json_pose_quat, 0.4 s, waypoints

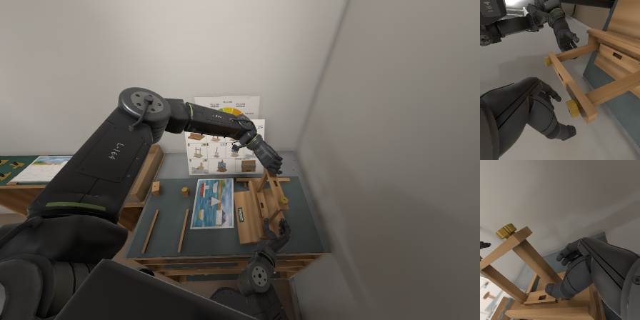R 392 -27 157, 91 33 -24, 28 -94 -20, 44, tips 12 11 104, 18 68 105, 3 67 105, -10 68 102, -23 70 91. L 558 6 267, 41 -62 -67, 86 51 5, 34, tips 13 -7 104, 12 -71 105, 5 -37 63, -8 -33 56, -18 -33 50. Base. Head 17 46. Camera 131 24 722, 66 20 -72, 29 -96 0
{"right": {"position": [0.392, -0.027, 0.157], "rotation": [0.168, -0.786, -0.054, -0.592], "gripper": 0.044, "thumb": [0.012, 0.011, 0.104], "index": [0.018, 0.068, 0.105], "middle": [0.003, 0.067, 0.105], "ring": [-0.010, 0.068, 0.102], "little": [-0.023, 0.070, 0.091]}, "left": {"position": [0.558, 0.006, 0.267], "rotation": [0.365, 0.460, 0.789, -0.180], "gripper": 0.034, "thumb": [0.013, -0.007, 0.104], "index": [0.012, -0.071, 0.105], "middle": [0.005, -0.037, 0.063], "ring": [-0.008, -0.033, 0.056], "little": [-0.018, -0.033, 0.050]}, "base": [0.000, 0.000, 0.000], "head": [0.290, 0.807]}

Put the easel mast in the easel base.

{"right": {"position": [0.365, -0.037, 0.165], "rotation": [0.168, -0.786, -0.054, -0.593], "thumb": [0.012, 0.010, 0.104], "ring": [-0.010, 0.068, 0.103]}, "left": {"position": [0.554, 0.008, 0.307], "thumb": [0.013, -0.008, 0.104], "index": [0.012, -0.070, 0.105], "little": [-0.017, -0.033, 0.050]}}
